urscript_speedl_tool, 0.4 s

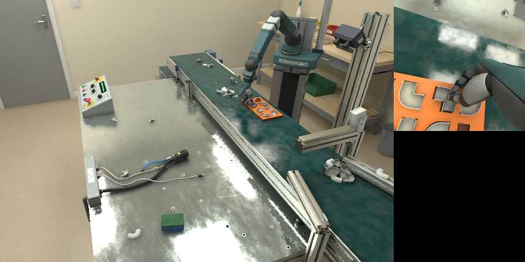R 324 851 1671, 48 85 -21, -87 49 0, 0, tips 21 32 125, 21 47 121, 5 40 64. Base. Camera 1774, 0 53 85, 100 0 0

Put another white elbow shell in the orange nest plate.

speedl(in_tool([0.000, 0.001, 0.000, 0.00, 0.00, 0.00]), a=5)
rq_move(248)
set_thumb([0.003, -0.017, 0.001])
set_index([0.000, 0.002, 0.000])
set_middle([0.000, 0.000, 0.000])
set_base([0.000, 0.000, 0.000])
